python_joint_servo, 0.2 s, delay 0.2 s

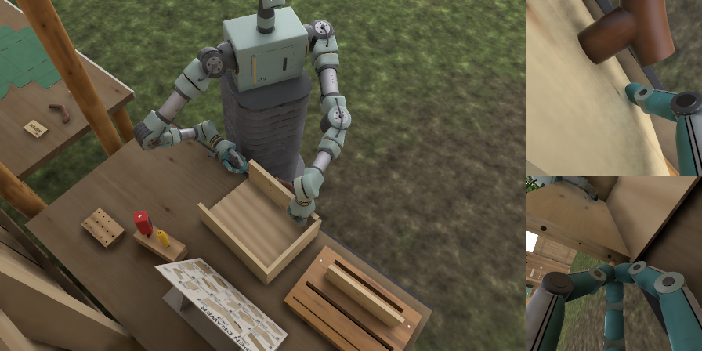R joints 31 59 -122 128 -55 -93 -39, 289 -190 803, 90 40 -17, -15 -7 -99, 1, tips 0 -8 145, 8 4 146, -8 5 146. L joints 75 -8 -84 43 -138 103 133, 585 -62 822, 0 1 -100, -41 91 1, 13, tips 0 20 146, 7 -9 142, -7 -9 142. Torso joints 355. Base. Camera 1101 -432 2141, -48 20 -86, 35 94 2
right.servo_j([0.533, 1.023, -2.129, 2.239, -0.956, -1.620, -0.680])
right.gripper.move(0.001)
right.move_thumb(0.000, -0.008, 0.145)
right.move_index(0.008, 0.004, 0.146)
right.move_middle(-0.008, 0.005, 0.146)
left.servo_j([1.317, -0.141, -1.462, 0.756, -2.413, 1.799, 2.330])
left.gripper.move(0.013)
left.move_thumb(0.000, 0.020, 0.146)
left.move_index(0.007, -0.009, 0.142)
left.move_middle(-0.007, -0.009, 0.142)
torso.move(0.355)
base.move(0.000, 0.000, 0.000)

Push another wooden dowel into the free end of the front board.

right.servo_j([0.539, 1.023, -2.127, 2.237, -0.952, -1.613, -0.678])
right.gripper.move(0.000)
right.move_thumb(0.000, -0.002, 0.143)
right.move_index(-0.003, 0.000, 0.139)
right.move_middle(0.003, 0.001, 0.140)
left.servo_j([1.288, -0.164, -1.457, 0.686, -2.410, 1.753, 2.306])
left.gripper.move(0.043)
left.move_thumb(0.000, -0.024, 0.111)
left.move_index(-0.028, 0.017, 0.099)
left.move_middle(0.029, 0.016, 0.099)
